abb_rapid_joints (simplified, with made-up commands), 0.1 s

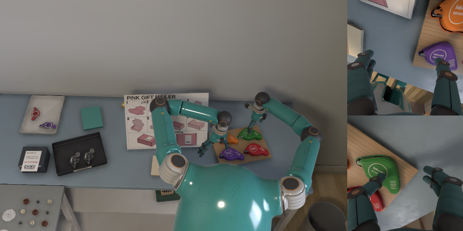R joints 99 42 -74 76 -98 85 -98, 590 -108 48, 7 -4 -100, 89 -45 8, 81, tips 0 -51 144, 12 47 147, -12 47 147. L joints 101 51 -75 121 -84 90 32, 356 84 81, -12 7 -99, 50 -86 -12, 126, tips 0 75 146, 12 -74 146, -12 -74 146. Torso joints 424. Base. Camera -684 114 1652, 61 11 -79, 21 -98 3
T_ROB_R: MoveAbsJ [99.4,42.3,-73.6,76.0,-97.6,85.3,-97.8], v10, fine, tool0;
T_ROB_R: g_MoveTo 80.8;
T_ROB_R: Set_thumb [0.0,-50.9,144.2];
T_ROB_R: Set_index [11.5,46.6,147.0];
T_ROB_R: Set_middle [-11.5,47.3,146.7];
T_ROB_L: MoveAbsJ [101.4,51.2,-74.5,121.1,-84.2,90.3,32.4], v10, fine, tool0;
T_ROB_L: g_MoveTo 126.1;
T_ROB_L: Set_thumb [0.0,75.1,145.7];
T_ROB_L: Set_index [11.5,-73.8,146.4];
T_ROB_L: Set_middle [-11.5,-73.8,146.3];
Set_torso [424.2];
Set_base [0.0,0.0,0.0];

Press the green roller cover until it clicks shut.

T_ROB_R: MoveAbsJ [98.3,41.8,-75.4,76.8,-100.9,83.2,-95.7], v150, fine, tool0;
T_ROB_R: g_MoveTo 66.1;
T_ROB_R: Set_thumb [0.0,-45.9,146.2];
T_ROB_R: Set_index [11.5,46.9,147.0];
T_ROB_R: Set_middle [-11.5,47.0,146.7];
T_ROB_L: MoveAbsJ [101.7,51.2,-74.3,120.7,-83.9,90.6,32.0], v40, fine, tool0;
T_ROB_L: Set_thumb [0.0,75.3,145.6];
T_ROB_L: Set_index [11.5,-73.5,146.5];
T_ROB_L: Set_middle [-11.5,-74.4,146.4];
Set_torso [422.6];
Set_base [0.0,0.2,0.0];
